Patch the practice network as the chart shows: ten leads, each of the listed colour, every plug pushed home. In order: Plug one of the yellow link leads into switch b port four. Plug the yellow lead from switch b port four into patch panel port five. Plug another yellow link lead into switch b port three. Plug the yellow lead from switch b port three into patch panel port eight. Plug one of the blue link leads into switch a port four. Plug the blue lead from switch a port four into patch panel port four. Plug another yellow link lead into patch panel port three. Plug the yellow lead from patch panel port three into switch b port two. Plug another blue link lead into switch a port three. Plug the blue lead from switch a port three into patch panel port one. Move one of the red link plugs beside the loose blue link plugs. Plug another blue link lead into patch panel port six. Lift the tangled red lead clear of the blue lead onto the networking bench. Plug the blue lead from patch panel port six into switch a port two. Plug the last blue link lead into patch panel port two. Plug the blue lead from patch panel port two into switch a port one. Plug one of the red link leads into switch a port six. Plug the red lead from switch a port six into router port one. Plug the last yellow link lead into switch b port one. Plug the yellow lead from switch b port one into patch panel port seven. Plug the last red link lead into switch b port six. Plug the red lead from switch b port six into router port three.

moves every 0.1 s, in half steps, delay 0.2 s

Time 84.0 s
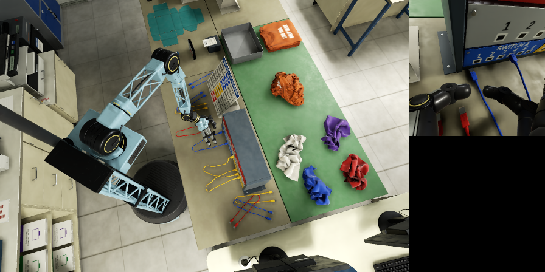C568 R501903427569570483490486402020t500477658i530625657m500521660r470624656e438742457

R518516491497474499500
R518518491497472499500
R518518491496472500500
R516522492498476501500
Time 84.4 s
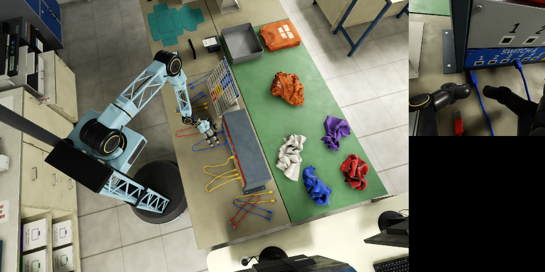C568 R504906426572569492505483402020t500477658i530625657m500521660r470624656e442747455

R516524497500480500500
R513528498500486500500
R511526499
R506516499r500500501
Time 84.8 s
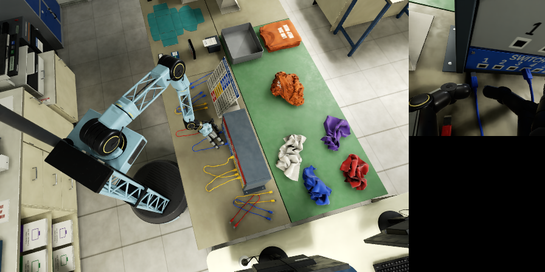C568 R508911425572569502521481404020t500477658i530625657m500521660r470624656e445753452

hold
R500502500
hold
Rt500501500m500499500
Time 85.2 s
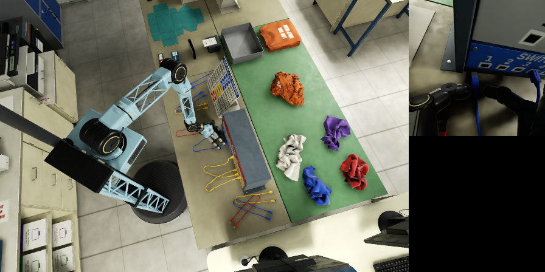C568 R509913425572569503522481404020t500478658i530625657m500521660r470626656e446754451

Rt500504500m500495500
R500504500t500505500
Rm500495500
Rt500504500m500495500
Rm500495500
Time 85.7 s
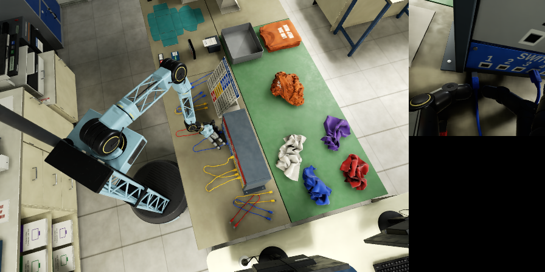C568 R509914425572569503522482404014t500480658i530625657m500517660r470625656e446755451

Rt500504500m500495500
Rt500500499m500498499
Rt500507496i500495504m500487493r500497503
Rt500514492i500493506m500478486r500493506
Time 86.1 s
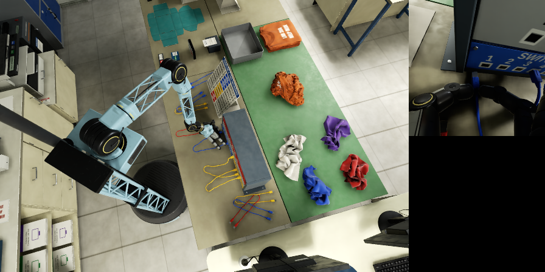C568 R509914425572569503522482404007t500483658i530625657m500513661r470625656e446755451

Rt500517490i500493506m500473482r500491508
Ri500492506r500492507
Rt500517489i500492506m500473481r500492506
Ri500492506r500491507
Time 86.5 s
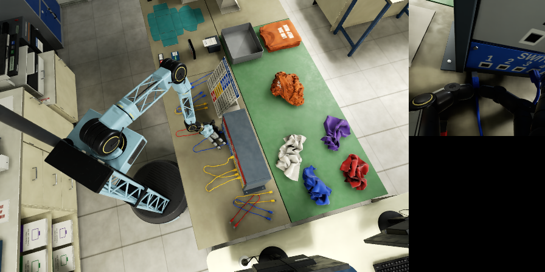C568 R509914425572569503522481404006t500483658i530618662m500513661r470620661e446755451

Rt500518489i500492505r500492506
Ri500492505m500473481
R501502502i500492505r500496503
R496488502i500492505m500472481
